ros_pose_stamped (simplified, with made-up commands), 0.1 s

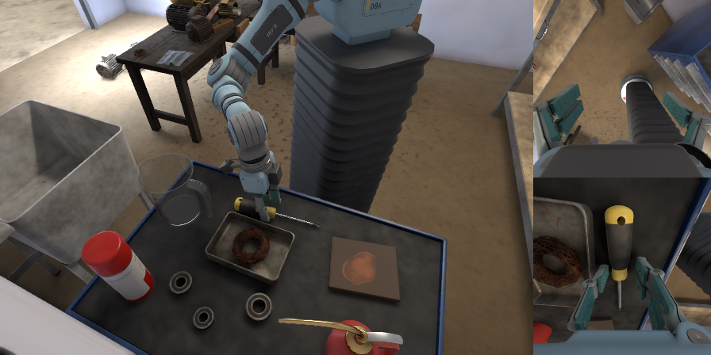R 360 -450 31, 8 11 -99, -78 62 1, 44. L 553 212 316, 0 0 -100, 0 -100 0, 120. Camera 753 -587 603, -63 22 -75, 36 93 -3
right_pose: {position: {x: 0.3600, y: -0.4497, z: 0.0308}, orientation: {x: -0.433, y: 0.898, z: 0.033, w: 0.063}}
right_gripper: {position: 0.0439}
left_pose: {position: {x: 0.5532, y: 0.2116, z: 0.3156}, orientation: {x: -1.000, y: 0.000, z: 0.001, w: 0.000}}
left_gripper: {position: 0.1200}

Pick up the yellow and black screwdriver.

right_pose: {position: {x: 0.3610, y: -0.4491, z: 0.0248}, orientation: {x: -0.434, y: 0.898, z: 0.032, w: 0.063}}
left_pose: {position: {x: 0.5531, y: 0.2116, z: 0.3156}, orientation: {x: -1.000, y: 0.000, z: 0.001, w: 0.000}}
